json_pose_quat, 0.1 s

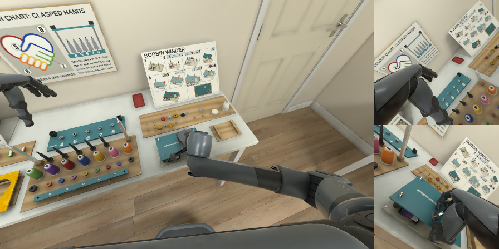R 462 -24 47, 0 0 -100, 97 24 0, 15, tips 17 24 108, 26 68 108, 6 44 75, -13 40 67. L 479 400 325, 0 1 -100, -100 -1 0, 96, tips 17 13 122, 29 -106 123, 6 -107 125, -18 -107 121. Base. Head -5 52. Camera 124 -6 645, 61 -5 -79, -9 -100 0
{"right": {"position": [0.462, -0.024, 0.047], "rotation": [0.001, 0.616, 0.788, 0.001], "gripper": 0.015, "thumb": [0.017, 0.024, 0.108], "index": [0.026, 0.068, 0.108], "middle": [0.006, 0.044, 0.075], "ring": [-0.013, 0.040, 0.067]}, "left": {"position": [0.479, 0.400, 0.325], "rotation": [0.003, -0.709, 0.705, 0.003], "gripper": 0.096, "thumb": [0.017, 0.013, 0.122], "index": [0.029, -0.106, 0.123], "middle": [0.006, -0.107, 0.125], "ring": [-0.018, -0.107, 0.121]}, "base": [0.000, 0.000, 0.000], "head": [-0.086, 0.906]}

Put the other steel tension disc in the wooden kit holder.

{"right": {"position": [0.462, -0.025, 0.046], "rotation": [0.000, 0.616, 0.788, 0.000], "gripper": 0.016, "index": [0.026, 0.068, 0.109], "middle": [0.006, 0.044, 0.074], "ring": [-0.013, 0.040, 0.066]}, "left": {"position": [0.480, 0.400, 0.324]}, "head": [-0.088, 0.905]}
